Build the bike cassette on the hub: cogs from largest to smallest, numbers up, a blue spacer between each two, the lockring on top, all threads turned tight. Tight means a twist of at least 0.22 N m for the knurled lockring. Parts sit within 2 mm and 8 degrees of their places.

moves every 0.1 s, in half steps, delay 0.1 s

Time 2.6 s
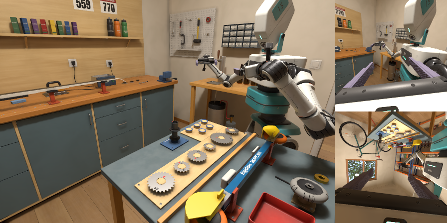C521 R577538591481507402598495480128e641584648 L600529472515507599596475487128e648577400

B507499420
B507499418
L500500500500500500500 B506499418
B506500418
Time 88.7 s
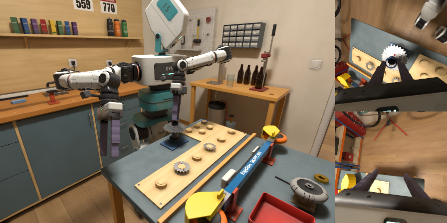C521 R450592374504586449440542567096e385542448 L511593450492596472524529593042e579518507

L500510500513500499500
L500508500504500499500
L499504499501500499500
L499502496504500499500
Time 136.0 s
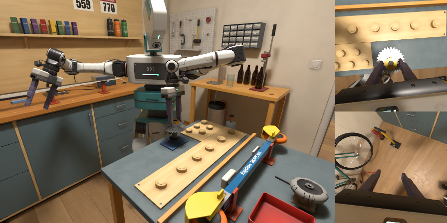C521 R342575450468587462531548582077e344540545 L510594449505599489438495422055e580516462

L499500501517460509500
L499500501506472503500
L499500501500486500500
hold
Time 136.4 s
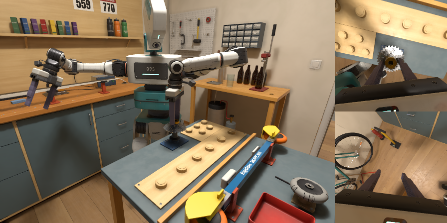C521 R342575450468587462531548582077e344539545 L510594449500600501461501408055e583518463

hold
L501500499500500500460
L500500500500500500460
L500502500500500500460
hold
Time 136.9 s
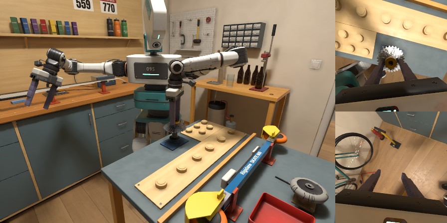C521 R342575450468587462531548582077e344539545 L510594449500600501462501407055e583518463

L500500500500500500460
L500500497499500501490
L500500497499508501490
L500500497499546501490
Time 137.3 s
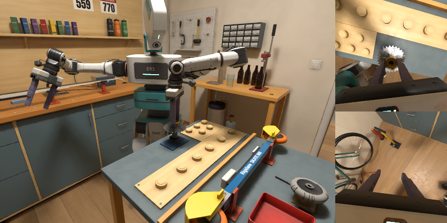C521 R342575450468587462531548582077e344539545 L510594449500600501462501408041e583518463

L500500497497586500500
L500500497497604500500
L500500497499608501500e499508499
L500500497499608501500
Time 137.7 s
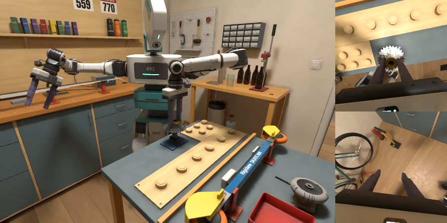C521 R342575450468587462531548582077e344539545 L510594449500600501420501440041e584520462

L500500497499608501500
L500500497499608501500
L499500499499608501500e503508500
L499500499500608503500
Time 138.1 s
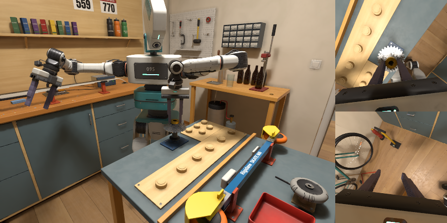C521 R342575450468587462531548582077e344540545 L510594449501600500401501517041e584522462

L499500499501608501500
L499500499501608501500
L499500499500608503500e500506500
L499500499500608503500
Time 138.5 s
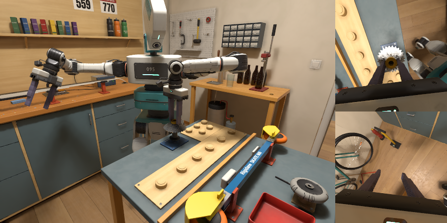C521 R342575450468587462531548582077e344540545 L510595449501600500444501583041e584525461

L499500499501608501500
L499500499501608501500
L499500499501606501500e500504500
L499500499501606501500
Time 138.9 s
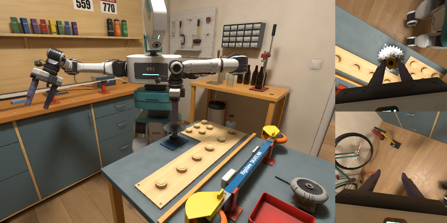C521 R342575450468587462531548582077e344540545 L510595449500600500522500597041e584527461

L499500499501608499500
L499500499501608499500
L499500499501608499500
L499500499500608500500e499504499
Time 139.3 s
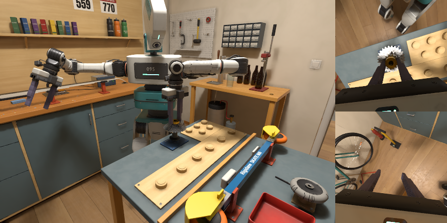C521 R342575450468587462531548582077e344540545 L510595449500600500586500551041e585529461

L499500499500608500500
L499500499500608500500
L499500499500608500500
L499500499500608500500e499504499
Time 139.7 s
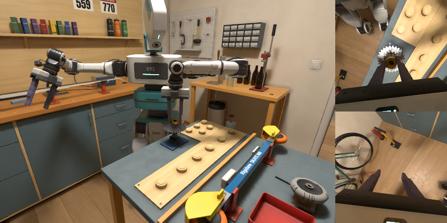C521 R342575450468587462531548582077e344539545 L510595449500600500596500473041e585530461

L499500499500604500500
L499500499500584500500
L499500499500560500500
L499500499500534500500
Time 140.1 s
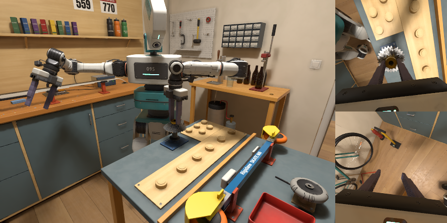C521 R342575450468587462531548582077e344539545 L510595449500600500553500415041e584532460

hold
hold
L499500499499500501514
hold
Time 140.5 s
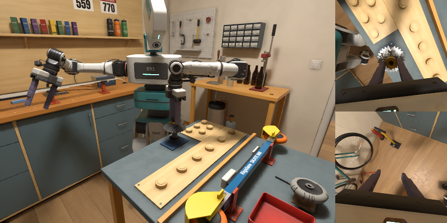C521 R342575450468587462531548582077e344539545 L510595449501600500539500408041e584532460

hold
L499500499500498500500
L500500500
hold
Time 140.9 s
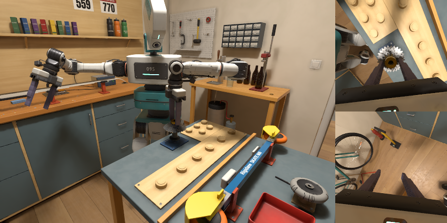C521 R342575450468587462531548582077e344539545 L510595449500600500539500408055e584532460

L501500501500492500500
L501500501500454500500
L500500500500412500500e503490503
L500500500500392500500
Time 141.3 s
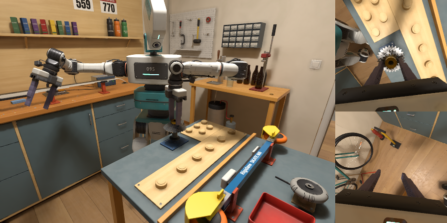C521 R342575450468587462531548582077e344539545 L510595449500600500552500415055e584532460

L500500500500390500500
L500500500500390500500e499490501
L500500500500388500500
L500500500500388500500
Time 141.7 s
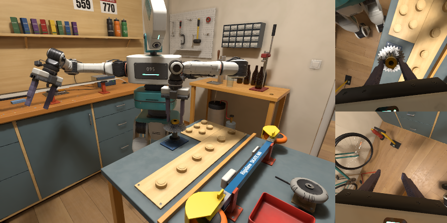C521 R342575450468587462531548582077e344540545 L510595449500600500598500480055e584530461

L500500500500390500500e499490501
L500500500500390500500
L500500500500390500500
L500500500500390500500
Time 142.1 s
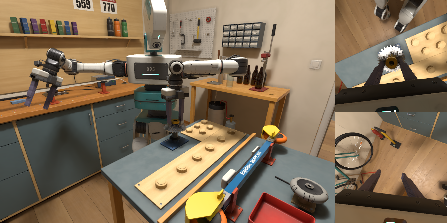C521 R342575450468587462531548582077e344539545 L510595449500600500580500560055e584528461

L500500500500388500500e500486503
L500500500500388500500
L500500500500390500500
L500500500500390500500
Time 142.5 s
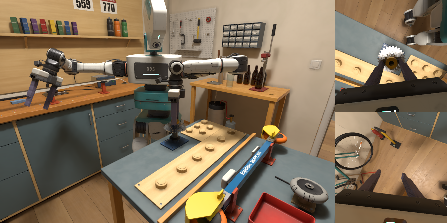C521 R342575450468587462531548582077e344539545 L510595449500600500509500600055e584526461

L500500500500390500500e501486504
L500500500500390500500
L500498500499390499500
L500500500499388499500
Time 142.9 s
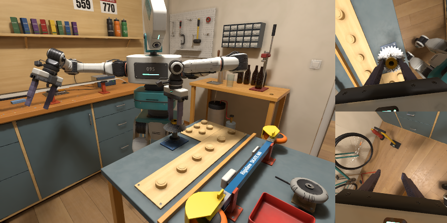C521 R342575450468587462531548582077e344539545 L510595449500600501433500574055e584524462

L500500500500388500500e497488503
L500500500500390500500
L500500500500390500500
L500500500500390500500
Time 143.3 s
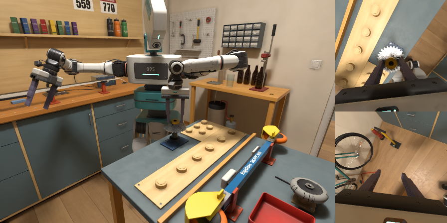C521 R342575450468587462531548582077e344540545 L510595449500600500400500499055e584522462

L500500500500390500500e499484504
L500500500499388499500
L500500500499392499500
L500500500500412500500
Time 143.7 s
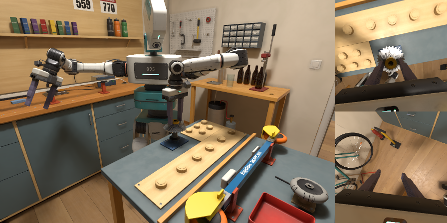C521 R342575450468587462531548582077e344539545 L510595449500600500434500425055e584519463

L500500500500438500500
L500500500500466500500
hold
hold
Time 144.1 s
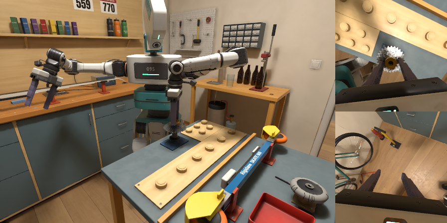C521 R342575450468587462531548582077e344539545 L510595449500600500477500403055e583518463

L500500500500502500460
L500500500500500500460
L500500500500500500460
hold
L500500500500500500460
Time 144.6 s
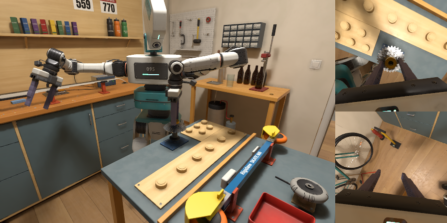C521 R342575450468587462531548582077e344539545 L510595449500600500477500403052e583518463

L499500499500500500490
L499500499500508500490
L499500499500546500490e501498501
L499500499500588500500
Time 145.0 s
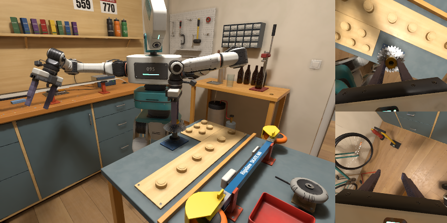C521 R342575450468587462531548582077e344539545 L510595449500600500475500403041e583518463

L499500499500608500500
L499500499500612500500
L499500499501612501500e503510497
L499500499501612501500
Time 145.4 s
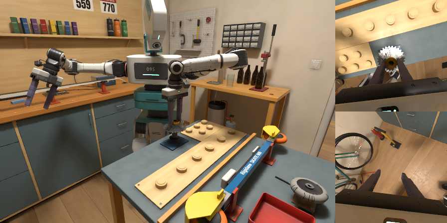C521 R342575450468587462531548582077e344540545 L510595449501600500417500445041e584521462

L499500499500612500500
L499500499499610501500
L499500499499610501500e500506500
L499500499500612500500
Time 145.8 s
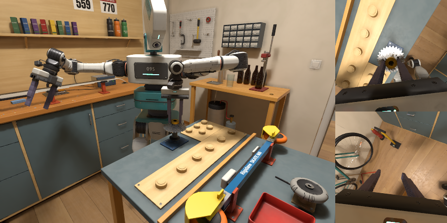C521 R342575450468587462531548582077e344539545 L510595449500600500403500525041e584523462

L499500499500612500500
L499500499501612501500
L499500499501610501500e506508500
L499500499501610501500
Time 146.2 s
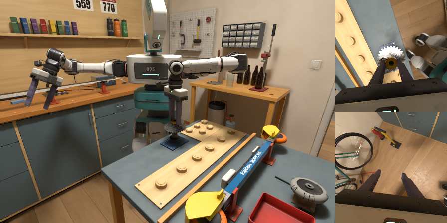C521 R342575450468587462531548582077e344540545 L510595449501600500454500589041e584525461

L499500499501612501500
L499500499501612501500
L499500499501610501500e500504500
L499500499501610501500
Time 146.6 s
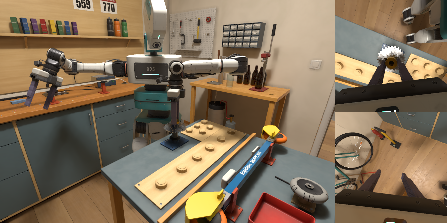C521 R342575450468587462531548582077e344539545 L510595449500600500536500593041e584527461

L499500499500612500500
L499500499500612500500
L499500499500610500500
L499500499500610500500e499504499
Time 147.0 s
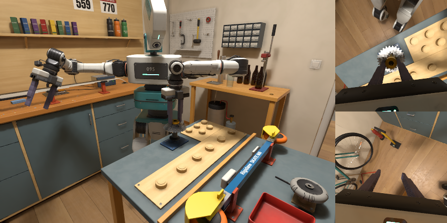C521 R342575450468587462531548582077e344540545 L510595449500600500593500536041e585529461

L499500499500612500500
L499500499500612500500
L499500499500610500500
L499500499500606500500e499502499
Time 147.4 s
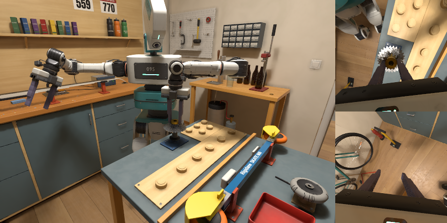C521 R342575450468587462531548582077e344540545 L510595449500600500589500455041e585531460

L499500499500588500500
L499500499500564500500
L499500499500534500500
L499500499500512500500
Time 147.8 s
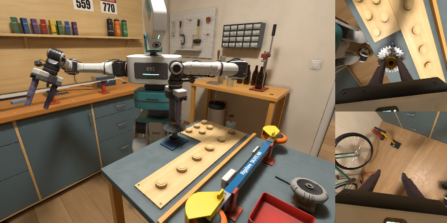C521 R342575450468587462531548582077e344539545 L510595449500600500543500410041e584532460

hold
hold
L499500499499498501513
hold
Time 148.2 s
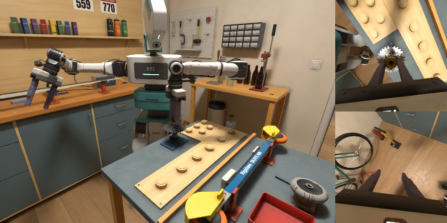C521 R342575450468587462531548582077e344539545 L510595449500600500538500408041e584532460

hold
L500500500
L501500501500492500500
L501500501500454500500
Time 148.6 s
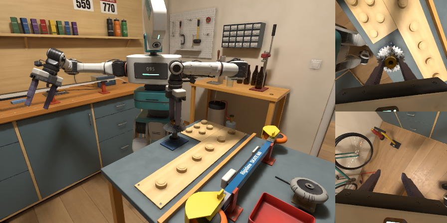C521 R342575450468587462531548582077e344539545 L510595449500600500539500408054e584532460

L500500500500412500500
L500500500500392500500e499490501
L500500500500390500500
L500500500500390500500
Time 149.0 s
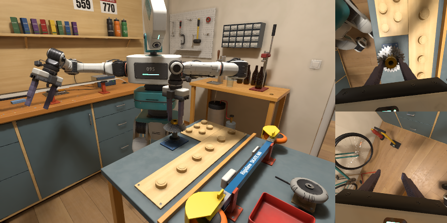C521 R342575450468587462531548582077e344540545 L510595449500600500581500442054e584531460

L500500500500388500500e497492500
L500500500500388500500
L500500500500388500500e499488501
L500500500501390501500
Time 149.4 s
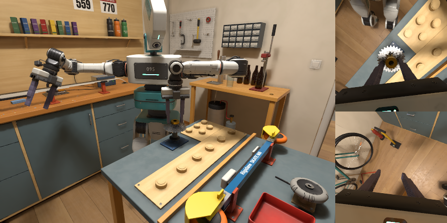C521 R342575450468587462531548582077e344540545 L510595449501600500598500521054e584530460

L500500500501390501500
L500500500500388500500e503490503
L500500500499388499500
L500500500500390500500
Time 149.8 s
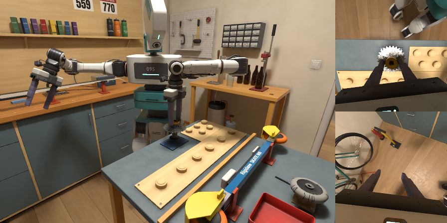C521 R342575450468587462531548582077e344539545 L510595449500600500549500587054e584528461

L500500500500390500500e503492503
L500498500500388500500
L500498500500388500500
L500500500500390500500e497486503
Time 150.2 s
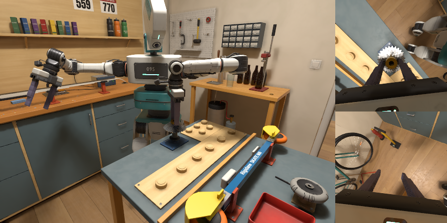C521 R342575450468587462531548582077e344540545 L510595449500600500468500595054e584526461

L500502500500390500500
L500500500500390500500
L500500500499388499500
L500500500499388499500e496486501
